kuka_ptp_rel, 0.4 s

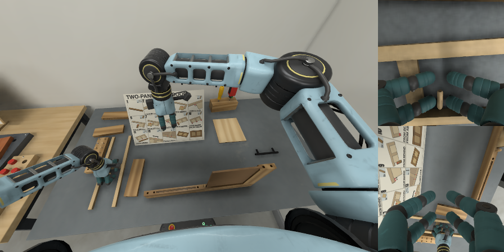R joints 102 8 -95 83 -78 88 65, 451 42 293, 0 0 -100, -99 -17 0, 15, tips 19 -15 131, 19 16 131, -19 16 131, -19 -15 131. L joints 42 71 -79 98 -111 58 -153, 386 367 -7, 0 -3 -100, -100 8 0, 13, tips 19 14 109, 19 -15 109, -19 -14 109, -19 14 109. Torso joints 773. Base. Camera 129 -6 668, 62 -7 -78, -10 -99 0

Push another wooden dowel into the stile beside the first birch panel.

R: PTP_REL {A1 0.00, A2 -0.04, A3 0.00, A4 -0.06, A5 0.01, A6 0.02, A7 -0.03}
L: PTP_REL {A1 -0.07, A2 -0.04, A3 -0.03, A4 -0.07, A5 -0.03, A6 -0.09, A7 -0.01}
L: GRIP(3.3)
L: SET_thumb({thumb_x 0.0, thumb_y -4.4, thumb_z -0.2})
L: SET_index({index_x 0.0, index_y 5.4, index_z -0.3})
L: SET_middle({middle_x 0.0, middle_y 4.5, middle_z 0.5})
L: SET_ring({ring_x 0.0, ring_y -4.4, ring_z 0.5})
